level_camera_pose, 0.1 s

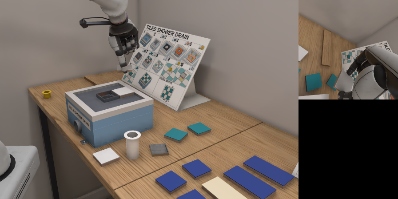R -97 334 1075, 18 98 4, -9 -2 100, 33, tips 21 29 176, 21 103 178, 9 64 89, -15 61 80, -31 59 72. Base. Camera 492, 0 41 91, 100 -1 0
R476584519518598504491498600033t500500500i500500500m500500500r500500500l500500500 B500500500

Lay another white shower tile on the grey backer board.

R476584517518598502491500600018t501512498i501488498r500501500l501499500
